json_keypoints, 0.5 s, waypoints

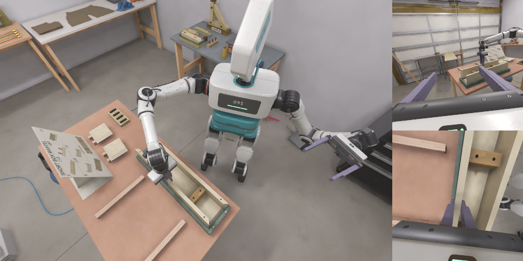R 545 -244 125, -1 3 -100, -90 43 2, 18. L 352 372 341, 67 -74 -7, -74 -68 1, 128. Base. Camera 810 16 1015, -56 -20 -81, -32 95 -2
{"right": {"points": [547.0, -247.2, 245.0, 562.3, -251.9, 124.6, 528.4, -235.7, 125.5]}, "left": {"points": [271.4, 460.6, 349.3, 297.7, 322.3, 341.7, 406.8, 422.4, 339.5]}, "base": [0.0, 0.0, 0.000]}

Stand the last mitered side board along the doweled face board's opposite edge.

{"right": {"points": [543.7, -239.5, 229.5, 554.0, -243.4, 109.6, 535.9, -234.7, 109.5]}, "left": {"points": [270.9, 460.7, 349.4, 297.4, 322.5, 341.7, 406.3, 422.7, 339.6]}}
